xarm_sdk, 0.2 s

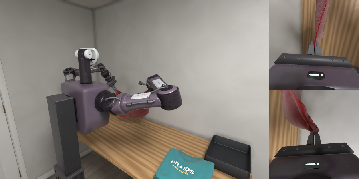R 548 -137 499, 72 55 -42, 44 11 89, 3. L 553 307 418, 38 -30 -88, -92 0 -40, 3. Base. Camera -375 -772 779, 73 64 -24, 66 -75 0
right.set_servo_cartesian([548.2, -137.2, 498.8, 115.4, -9.3, 123.1])
right.set_gripper_position(20)
left.set_servo_cartesian([552.6, 307.4, 417.9, -155.5, -15.8, -97.2])
left.set_gripper_position(21)
base.move(0.0, 0.0, 0.0)

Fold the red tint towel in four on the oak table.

right.set_servo_cartesian([547.1, -139.0, 469.2, 115.0, -9.7, 121.8])
right.set_gripper_position(0)
left.set_servo_cartesian([551.6, 317.8, 428.1, -153.8, -11.6, -95.6])
left.set_gripper_position(0)
base.move(0.0, -0.2, 0.0)
